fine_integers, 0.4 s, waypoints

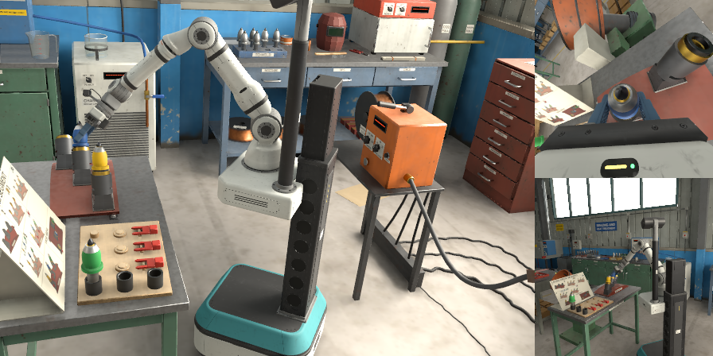R 648 320 188, 37 61 -70, 38 -79 -49, 48. Base. Camera -521 1813 999, 26 -85 -45, -94 -33 8
64751,31997,18757,-24207,-3349,-6491,4816,0,0,0

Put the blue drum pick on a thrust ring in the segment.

64673,32020,18879,-24217,-3357,-6482,7012,15,3,1
